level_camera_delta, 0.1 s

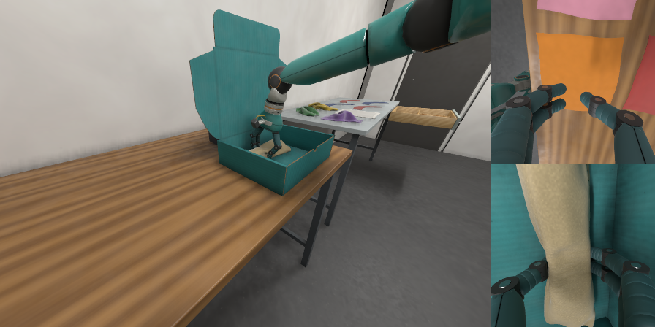R 64 240 556, -15 98 13, -69 -20 70, 43, tips 0 -33 146, 12 27 147, -12 28 147. L -419 119 -76, 0 100 -1, -72 1 70, 19, tips 0 18 145, 12 -17 147, -12 -17 146. Base. Head -46 28. Camera 1067, 0 47 88, 100 0 0

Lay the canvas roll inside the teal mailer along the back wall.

R500498500500500500501t500497500i500508500m500507500 L500500500500500500499t500500500i500500500m500500500 B500500500
